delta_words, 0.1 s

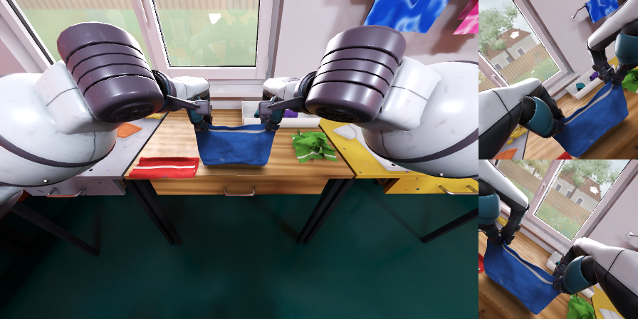R 80 219 395, -7 92 38, -15 -39 91, 0, tips 21 51 154, 30 67 155, 6 63 155. L -95 219 395, 6 92 38, -16 38 -91, 0, tips 22 -46 154, 30 -62 155, 6 -59 154. Base. Head 0 42. Camera 1220, 0 67 74, 100 0 0

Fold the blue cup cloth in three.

R up 47 near 1 tipnear 4t502512496i500492497m501495498 L up 47 near 1 tipnear 4 open 1t501485495i499508497m500502498 B500500500
